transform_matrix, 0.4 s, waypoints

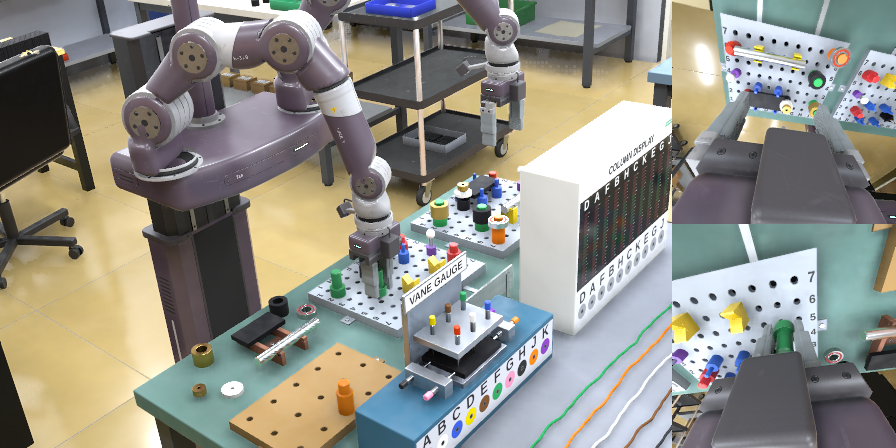R 404 -9 56, -1 0 -100, 0 -100 0, 29. L 403 424 215, 0 0 -100, 0 -100 0, 94. Base. Camera 1320 -1019 892, -63 63 -46, 74 67 -10
right matrix: 1.000 0.000 -0.006 0.404 0.000 -1.000 -0.005 -0.009 -0.006 0.005 -1.000 0.056; gripper: 0.029
left matrix: 1.000 0.000 -0.002 0.403 0.000 -1.000 -0.002 0.424 -0.002 0.002 -1.000 0.215; gripper: 0.094
base: 0.000 0.000 0.000

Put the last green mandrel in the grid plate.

right matrix: 1.000 0.000 0.001 0.404 0.000 -1.000 -0.006 -0.005 0.001 0.006 -1.000 0.053; gripper: 0.001
left matrix: 1.000 0.000 -0.001 0.404 0.000 -1.000 -0.001 0.423 -0.001 0.001 -1.000 0.215
